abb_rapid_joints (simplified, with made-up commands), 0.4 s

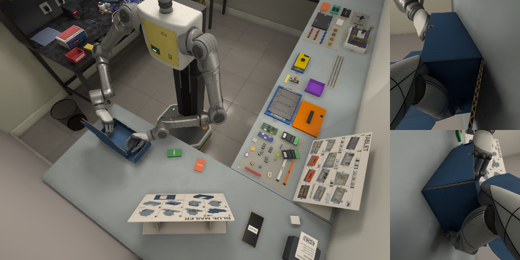R joints 21 44 -51 108 39 -27 -44, 601 -134 20, 65 10 -76, 1 99 14, 7, tips 17 42 131, 24 65 133, 7 65 134, -11 68 131. L joints 9 29 -45 105 5 -20 -40, 601 89 35, 86 -4 -51, -5 99 -16, 0, tips 17 -42 134, 24 -54 135, 5 -57 135, -12 -60 131. Torso joints 809. Base. Camera 753 657 1092, -40 -28 -87, -57 82 0
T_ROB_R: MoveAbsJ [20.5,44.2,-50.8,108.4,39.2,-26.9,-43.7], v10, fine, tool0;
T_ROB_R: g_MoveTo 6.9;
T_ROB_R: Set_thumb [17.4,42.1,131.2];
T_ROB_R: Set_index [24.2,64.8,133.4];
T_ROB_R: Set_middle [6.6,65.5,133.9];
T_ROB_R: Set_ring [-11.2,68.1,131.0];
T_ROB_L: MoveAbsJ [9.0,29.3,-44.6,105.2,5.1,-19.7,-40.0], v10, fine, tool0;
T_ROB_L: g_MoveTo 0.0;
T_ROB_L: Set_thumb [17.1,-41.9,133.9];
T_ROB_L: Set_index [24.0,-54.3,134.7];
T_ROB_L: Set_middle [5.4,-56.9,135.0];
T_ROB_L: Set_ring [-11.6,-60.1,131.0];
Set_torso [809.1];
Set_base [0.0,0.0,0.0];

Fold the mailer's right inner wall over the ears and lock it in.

T_ROB_R: MoveAbsJ [15.6,40.6,-48.2,105.5,31.0,-21.1,-46.9], v50, fine, tool0;
T_ROB_R: g_MoveTo 0.0;
T_ROB_R: Set_thumb [16.9,47.5,130.3];
T_ROB_R: Set_index [24.3,62.6,133.4];
T_ROB_R: Set_middle [6.6,61.3,133.9];
T_ROB_R: Set_ring [-11.2,66.0,130.5];
T_ROB_L: MoveAbsJ [8.0,28.1,-44.0,103.0,3.8,-16.5,-41.4], v30, fine, tool0;
T_ROB_L: Set_thumb [20.1,-71.5,120.4];
T_ROB_L: Set_index [21.4,-39.1,127.3];
T_ROB_L: Set_middle [5.4,-47.0,130.1];
T_ROB_L: Set_ring [-11.5,-57.1,129.9];
Set_torso [807.3];
